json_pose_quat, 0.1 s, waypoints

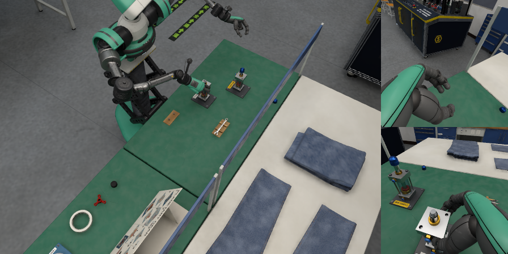R 501 45 138, 0 58 -82, 100 0 0, 50, tips 14 14 124, 24 79 125, 6 79 125, -10 43 56, -22 42 51. L 525 454 270, 70 -26 -67, -34 -94 1, 30, tips 15 -24 124, 24 -69 125, 6 -70 125, -10 -40 66, -21 -40 59. Base. Camera 1119 -1020 1574, -30 46 -84, 82 57 2
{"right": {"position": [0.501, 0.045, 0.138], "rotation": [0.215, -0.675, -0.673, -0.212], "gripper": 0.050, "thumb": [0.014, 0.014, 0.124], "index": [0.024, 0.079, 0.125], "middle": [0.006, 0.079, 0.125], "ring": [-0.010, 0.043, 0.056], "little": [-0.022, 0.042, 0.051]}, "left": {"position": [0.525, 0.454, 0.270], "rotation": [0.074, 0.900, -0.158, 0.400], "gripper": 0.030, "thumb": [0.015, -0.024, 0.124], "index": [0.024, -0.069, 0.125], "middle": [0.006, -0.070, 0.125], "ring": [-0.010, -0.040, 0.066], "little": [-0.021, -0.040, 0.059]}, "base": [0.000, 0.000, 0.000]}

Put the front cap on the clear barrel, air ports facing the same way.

{"right": {"position": [0.501, 0.045, 0.131], "rotation": [0.215, -0.676, -0.673, -0.207], "gripper": 0.035, "thumb": [0.017, 0.043, 0.118], "index": [0.022, 0.064, 0.123], "middle": [0.005, 0.064, 0.122], "ring": [-0.010, 0.043, 0.055], "little": [-0.021, 0.041, 0.052]}, "left": {"position": [0.525, 0.453, 0.270], "thumb": [0.014, -0.025, 0.124]}}
